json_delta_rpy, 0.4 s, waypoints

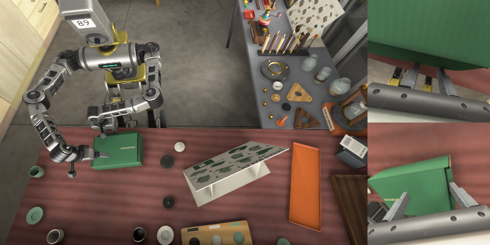R 545 -87 106, -19 29 -94, -6 -96 -28, 90. L 377 -60 44, -3 0 -100, 0 -100 0, 40. Base. Camera 876 333 1014, -46 2 -89, 10 99 -3

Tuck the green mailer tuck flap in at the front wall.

{"right": {"position": {"x": 0.5, "y": -2.6, "z": -11.5}, "rotation": {"roll": 3.5, "pitch": 0.4, "yaw": -0.8}, "grip": 0.83}, "left": {"position": {"x": 21.4, "y": -0.3, "z": 58.2}, "rotation": {"roll": -0.1, "pitch": 2.3, "yaw": -0.1}}, "base": {"forward": 0.1, "left": 0.0, "turn_left": 0.0}}
